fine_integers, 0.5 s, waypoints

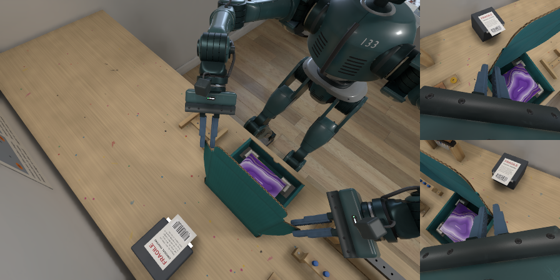R 683 -15 243, 49 50 -71, 73 -69 1, 13. L 667 253 239, 55 -46 -70, -65 -76 -1, 10. Base. Camera 860 159 710, -35 -33 -88, -75 66 5
68268,-1539,24318,-24468,-10579,-10079,1272,66679,25280,23886,25119,-9271,10588,959,0,0,0

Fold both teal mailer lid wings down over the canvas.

67004,845,24275,-27839,-4113,-11511,1,65704,22925,23862,28289,-2339,11730,0,14,3,2
